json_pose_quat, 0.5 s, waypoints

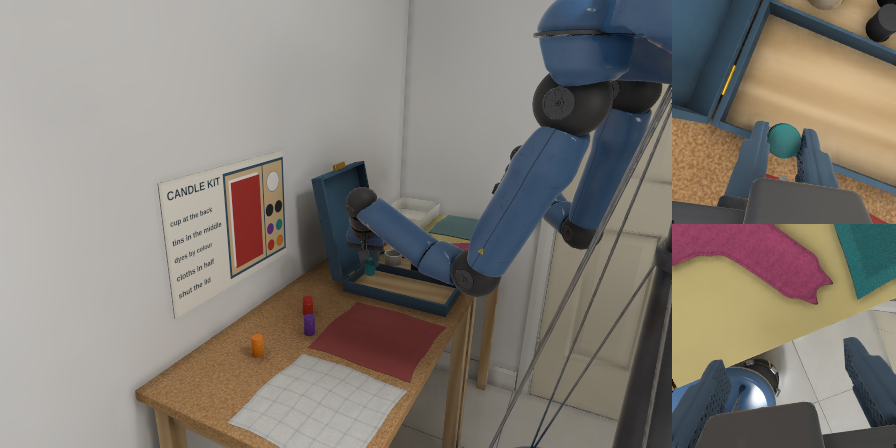R 427 -419 133, 26 0 -97, 0 -100 0, 94. L 564 90 113, 21 -45 -87, -91 -41 0, 26. Base. Camera -150 1036 626, 63 -71 -33, -75 -66 0
{"right": {"position": [0.427, -0.419, 0.133], "rotation": [0.001, 0.992, -0.001, 0.129], "gripper": 0.094}, "left": {"position": [0.564, 0.090, 0.113], "rotation": [0.139, 0.812, -0.524, 0.216], "gripper": 0.026}, "base": [0.000, 0.000, 0.000]}

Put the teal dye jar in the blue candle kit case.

{"right": {"position": [0.427, -0.418, 0.133]}, "left": {"position": [0.506, -0.090, 0.112], "rotation": [0.155, 0.774, -0.579, 0.205], "gripper": 0.016}}
